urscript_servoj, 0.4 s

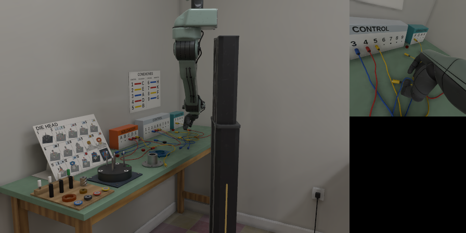R joints 100 34 54 29 -57 -16, 74 -709 68, 34 2 -94, 5 -100 0, 10, tips 22 35 128, 23 77 130, 8 52 89, -14 48 79. Torso joints 786. Base. Camera 132 1633 586, 1 -98 -18, -100 -1 0
servoj([1.7537, 0.6010, 0.9355, 0.5075, -0.9923, -0.2771])
rq_move(232)
set_thumb([0.022, 0.035, 0.128])
set_index([0.023, 0.077, 0.130])
set_middle([0.008, 0.052, 0.089])
set_ring([-0.014, 0.048, 0.079])
set_torso([0.786])
set_base([0.000, 0.000, 0.0000])

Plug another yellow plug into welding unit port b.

servoj([1.7537, 0.5961, 0.9657, 0.4994, -1.0140, -0.2628])
set_torso([0.757])
set_base([0.000, 0.000, 0.0003])
